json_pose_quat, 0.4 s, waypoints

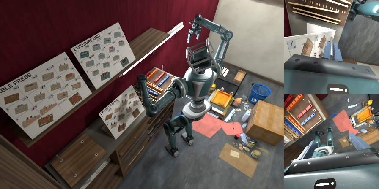R 372 -239 498, 0 0 -100, 0 -100 0, 110. L 255 443 220, 1 0 -100, -94 -34 -1, 9. Base. Camera -667 1029 1430, 57 -36 -74, -55 -84 -1
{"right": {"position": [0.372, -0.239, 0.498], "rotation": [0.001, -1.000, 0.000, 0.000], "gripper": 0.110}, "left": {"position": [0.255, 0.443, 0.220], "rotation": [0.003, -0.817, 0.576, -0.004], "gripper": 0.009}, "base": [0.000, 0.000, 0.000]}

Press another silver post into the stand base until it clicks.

{"right": {"position": [0.372, -0.238, 0.498], "rotation": [0.000, -1.000, 0.000, 0.000]}, "left": {"position": [0.255, 0.444, 0.219], "rotation": [0.003, -0.817, 0.576, -0.005], "gripper": 0.000}, "base": [-0.012, 0.033, 0.000]}
